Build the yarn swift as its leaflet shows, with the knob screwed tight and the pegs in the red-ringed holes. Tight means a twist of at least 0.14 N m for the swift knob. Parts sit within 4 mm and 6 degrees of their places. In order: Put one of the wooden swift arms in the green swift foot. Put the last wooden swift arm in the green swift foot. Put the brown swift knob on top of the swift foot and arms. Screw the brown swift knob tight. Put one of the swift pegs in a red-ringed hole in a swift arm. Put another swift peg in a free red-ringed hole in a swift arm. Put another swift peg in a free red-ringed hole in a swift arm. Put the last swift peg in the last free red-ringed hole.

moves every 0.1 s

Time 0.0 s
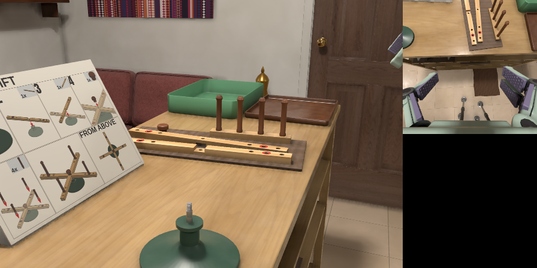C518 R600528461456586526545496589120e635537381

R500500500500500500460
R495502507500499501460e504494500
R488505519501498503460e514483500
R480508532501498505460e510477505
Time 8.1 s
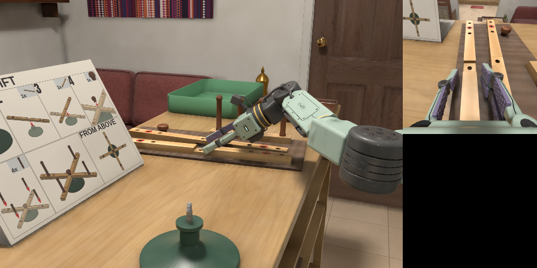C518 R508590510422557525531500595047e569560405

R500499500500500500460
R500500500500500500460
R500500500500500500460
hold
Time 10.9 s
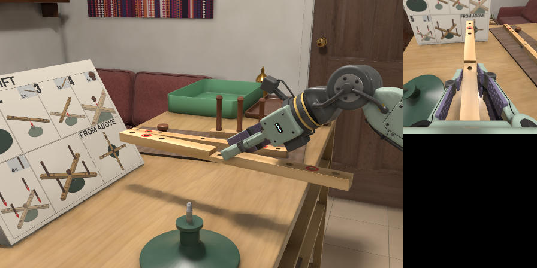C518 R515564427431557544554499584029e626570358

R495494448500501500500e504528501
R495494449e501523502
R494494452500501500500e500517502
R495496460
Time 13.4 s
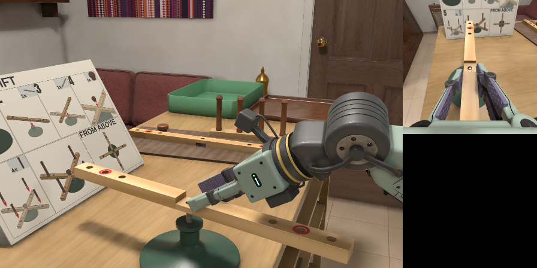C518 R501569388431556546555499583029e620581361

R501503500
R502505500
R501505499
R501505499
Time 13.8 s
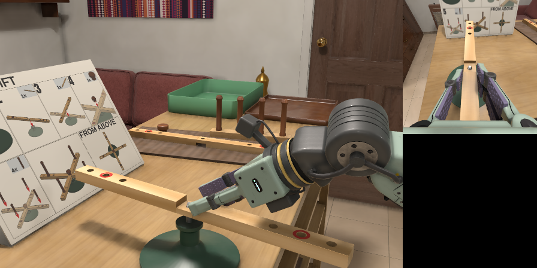C518 R501571388431556546555499583029e621582361

R501504500
R501504500
R501505500
R501505499
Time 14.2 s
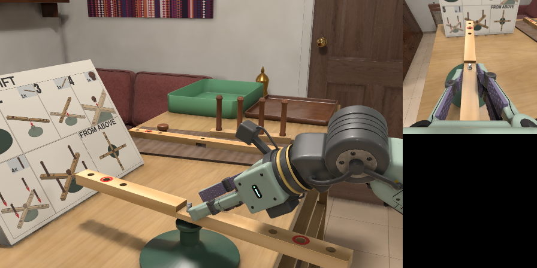C518 R501573389431556546555499583029e621584361

R501504499
R501504499
R501505500
R501503499
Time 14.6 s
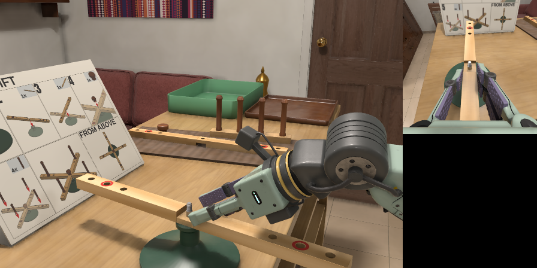C518 R501575389431556546555500583029e622585362

R501501499
hold
hold
R500500500500500500500
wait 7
R500500500500500500521
hold
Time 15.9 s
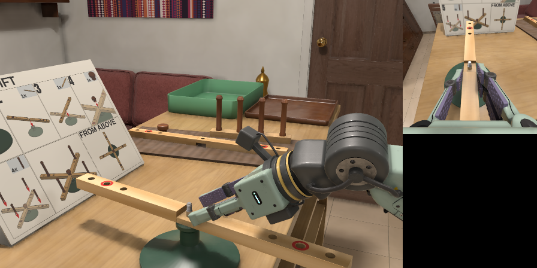C518 R501575389431556546555500583031e622585362

hold
hold
hold
hold
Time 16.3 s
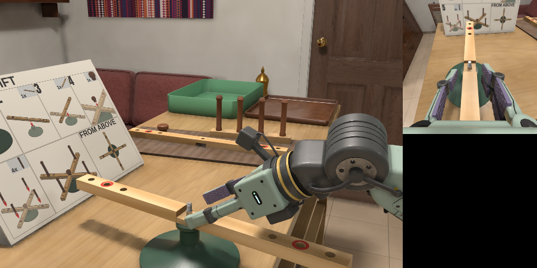C518 R501575389431556546555500583050e622585362

R500497500
R502486499500500499500
R505476501
R506475515500499500503
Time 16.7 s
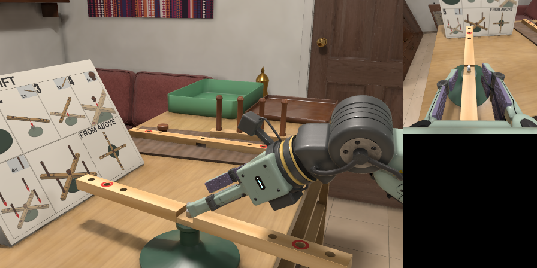C518 R502568389431556546555499583050e621582361

R505482531500499500503
R503492544500499500497
R502498550500498500500
R501502554500498500500
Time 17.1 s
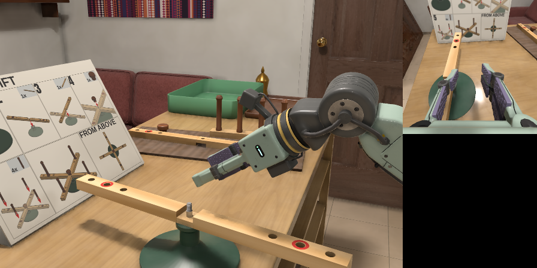C518 R504565407430557544553499585047e621579361

R502502555500498500500
R502502554
R502501555500499500500
R502501554500498500500
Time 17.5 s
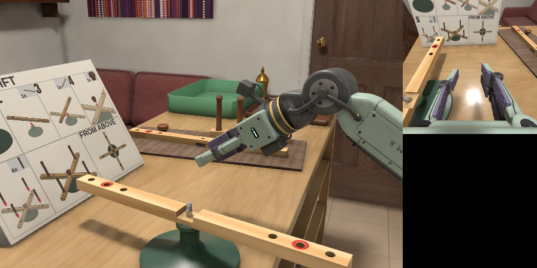C518 R505566430429557542551500586048e616577362

R502501555500498500500
R503502554500498500500
R502502553
R502501555500499500500
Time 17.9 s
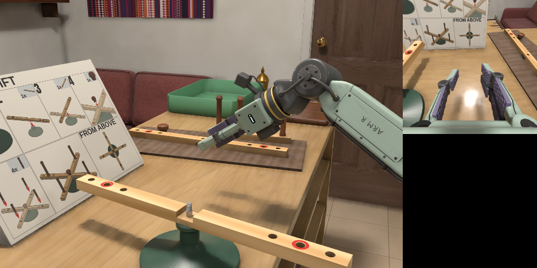C518 R506566452428557540548500588048e606572367

R502501555500498500500
R502502554500498500500
R502502554500498500500
R502502555500498500500
